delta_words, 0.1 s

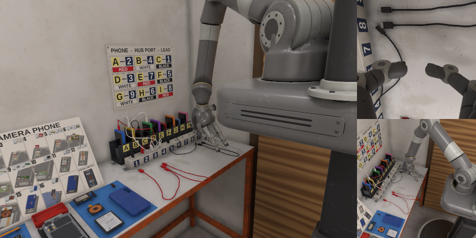R 107 401 1052, 3 96 27, 64 19 -75, 27, tips 0 -26 158, 30 124 157, 0 24 160, -30 125 157. Base. Camera 1267, -1 27 96, 100 4 0

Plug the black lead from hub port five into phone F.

R left 1 down 3 away 7 tipaway 1 ccw 8 tipright 3 open 1t500500500i500500500m500500500r500500499 B500500500
